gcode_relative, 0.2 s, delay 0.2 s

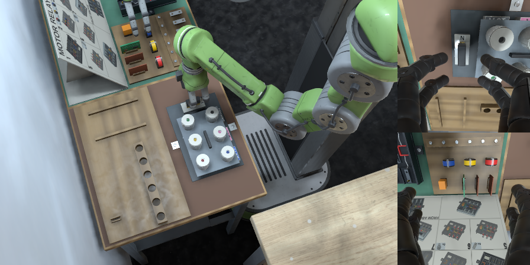R 415 -331 208, 0 0 -100, 0 100 0, 126, tips 18 -74 147, 18 74 147, -18 74 147, -18 -74 147. L 324 -72 109, 0 0 -100, 0 100 0, 44, tips 18 30 146, 18 -30 147, -18 -30 147, -18 30 147. Base. Camera 513 488 1261, -13 -35 -93, -94 33 1

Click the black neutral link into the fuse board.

T2 G91 G1 X-0.2 Y16.5 Z20.7 A0.0 B0.0 C0.0 S44.1
